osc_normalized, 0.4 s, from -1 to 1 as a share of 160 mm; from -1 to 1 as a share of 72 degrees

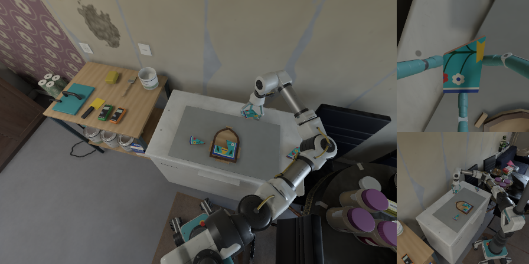R 493 -603 77, 6 -6 -100, -70 71 -9, 62, tips 0 -37 199, 33 19 200, -32 19 199. Base. Camera 125 -43 932, 42 -22 -88, -47 -88 0

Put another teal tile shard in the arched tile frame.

[-0.083, 0.364, 0.104, -0.132, -0.229, -0.085, 0.46, 0.000, 0.000, 0.000, 0.000, 0.000, 0.000, 0.000, 0.000, 0.000, 0.000, 0.000, 0.000]
